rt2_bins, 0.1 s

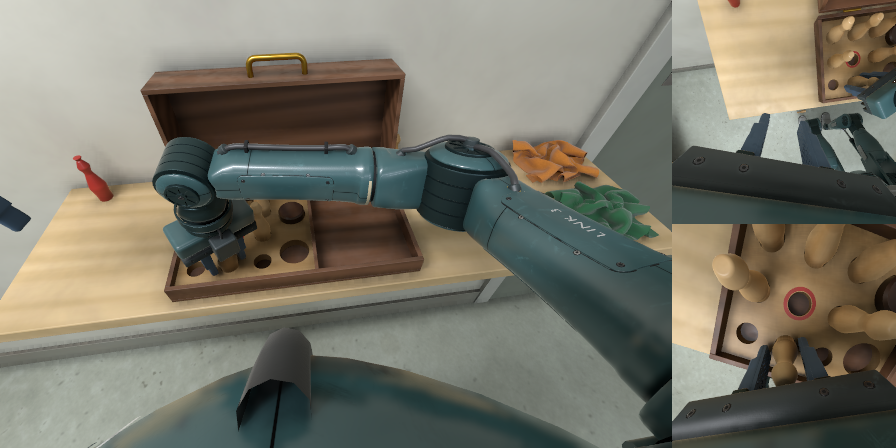R 432 129 892, 15 8 -99, 52 -85 1, 40. L 402 339 1061, 16 -7 -98, -35 -94 1, 40. Base. Head -8 48. Camera 107 -11 1315, 66 -9 -74, -14 -99 0

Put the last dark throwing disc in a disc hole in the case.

0 128 128 131 128 128 128 163 128 128 128 128 128 128 163 128 128 128 128 128
